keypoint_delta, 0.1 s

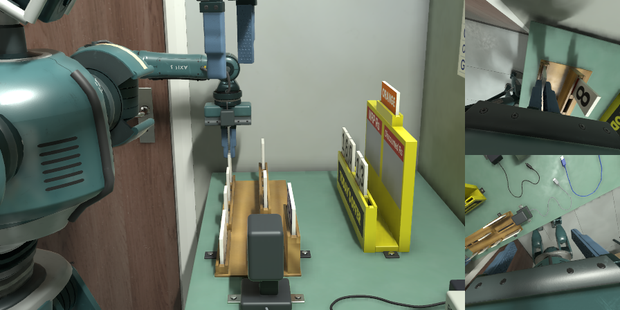R -3 97 699, 0 100 0, -29 0 -96, 110. L -19 408 1332, 0 100 0, 100 0 -4, 5. Base. Camera 495, -1 30 95, 100 3 0

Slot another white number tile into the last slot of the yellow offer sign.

R500500500 L500470500495500500505500500
